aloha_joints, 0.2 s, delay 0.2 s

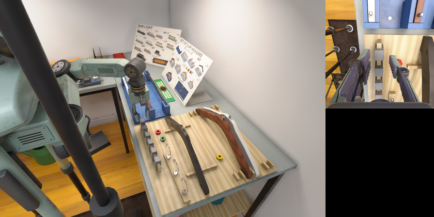R joints -95 102 67 133 65 98 49, 511 135 106, 0 0 -100, 100 -3 0, 38. Torso joints 603. Base. Camera 376 -520 681, 27 73 -63, 93 -37 -3
[-1.661, 1.777, 1.169, 2.329, 1.142, 1.703, 0.863, 0.32, 0.603, 0.000, 0.000, 0.000]

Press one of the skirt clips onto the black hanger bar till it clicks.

[-1.662, 1.772, 1.184, 2.336, 1.152, 1.700, 0.861, 0.32, 0.602, 0.000, 0.000, 0.000]
